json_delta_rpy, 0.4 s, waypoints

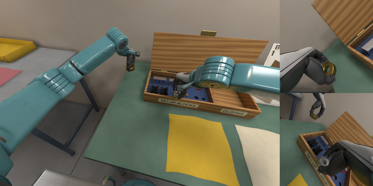R 515 -82 121, 1 1 -100, 95 30 2, 32, tips 15 22 124, 22 69 125, 4 70 125. L 677 184 118, 1 0 -100, -100 0 -1, 46, tips 15 -16 124, 21 -76 125, 4 -77 125. Base. Head 12 48. Camera 149 16 492, 66 14 -74, 21 -98 0

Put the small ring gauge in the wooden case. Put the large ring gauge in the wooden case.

{"right": {"position": {"x": 66.7, "y": -60.6, "z": -4.3}, "rotation": {"roll": 0.0, "pitch": -0.4, "yaw": -12.4}, "grip": 0.18, "thumb": {"thumb_x": 2.2, "thumb_y": 23.1, "thumb_z": -6.1}, "index": {"index_x": -0.9, "index_y": -14.9, "index_z": -4.1}, "middle": {"middle_x": 0.5, "middle_y": -8.2, "middle_z": -2.9}}, "left": {"position": {"x": -35.9, "y": -12.7, "z": 4.2}, "rotation": {"roll": 0.0, "pitch": 0.2, "yaw": -0.1}, "grip": 0.32, "thumb": {"thumb_x": 2.0, "thumb_y": -20.0, "thumb_z": -4.0}, "index": {"index_x": -1.2, "index_y": 10.9, "index_z": -2.0}, "middle": {"middle_x": 0.9, "middle_y": 8.7, "middle_z": -2.1}}}
